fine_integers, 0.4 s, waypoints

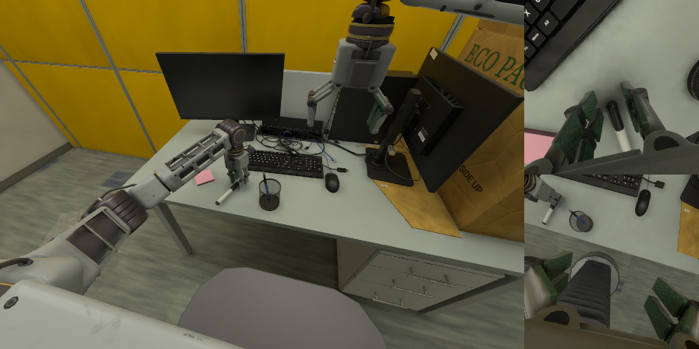R 505 -58 1141, 0 0 -100, 0 -100 0, 112. L 637 246 770, 0 -1 -100, -35 -94 0, 39. Camera 107 20 1347, 70 17 -69, 23 -97 0
50466,-5833,114076,31402,-15,-37,11191,63729,24632,76977,30846,-5650,59,3943

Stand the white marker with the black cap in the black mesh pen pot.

50473,-5821,114077,31408,-15,-24,11194,63741,24705,76066,30879,-5657,71,3943
